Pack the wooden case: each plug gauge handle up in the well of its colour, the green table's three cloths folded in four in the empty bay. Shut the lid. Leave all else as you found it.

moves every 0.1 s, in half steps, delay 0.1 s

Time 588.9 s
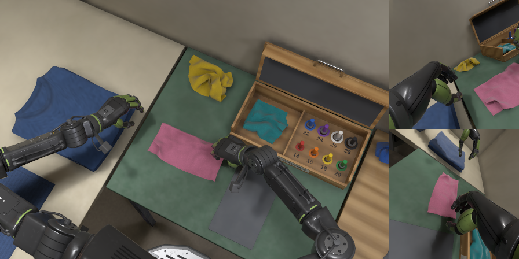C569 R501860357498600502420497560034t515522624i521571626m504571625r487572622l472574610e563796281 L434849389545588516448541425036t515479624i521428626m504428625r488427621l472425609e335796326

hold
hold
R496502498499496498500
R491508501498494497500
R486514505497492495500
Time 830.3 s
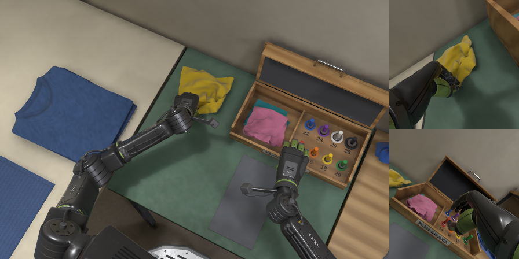C569 R546841355513588545526453584031t515524624i521570625m504570625r487570622l473573610e573812246 L478876404500600502482502402000t515459625i522449626m504451626r487454622l472451609e404838342

hold
hold
hold
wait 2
L499494498
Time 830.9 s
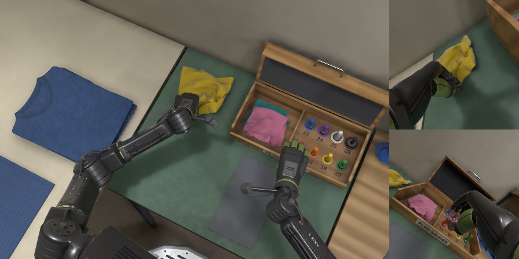C569 R546841355513588545526453584031t515524624i521570625m504570625r487570622l473573610e573812246 L478876404500600502482502402000t514458624i522449626m504451626r487454622l472451609e404838342

L499488498
L499478498502500499500
L499472498
L499470498503502498500
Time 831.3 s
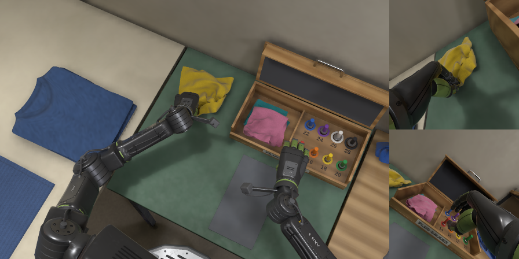C569 R546841356513588545526453584031t515524624i521570625m504570625r487570622l473573610e573812246 L478874404500600503482503402000t514458624i522449626m503451626r487454622l472451609e404838343

L498470497504502499500
L497472495504502499500
L499470496506502498500
L499472496506502498500
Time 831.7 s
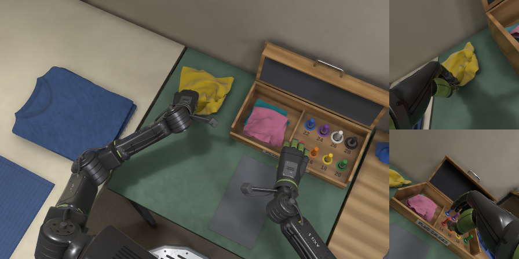C569 R546841355513588545526453584031t515524624i521570625m504570625r487570622l473573610e573812246 L478868403501600506481506402000t514458624i522449626m503451626r487454622l472451609e403837343

L498472494506502498500
L497472495508502497500
L497472495509502499500
L498478497
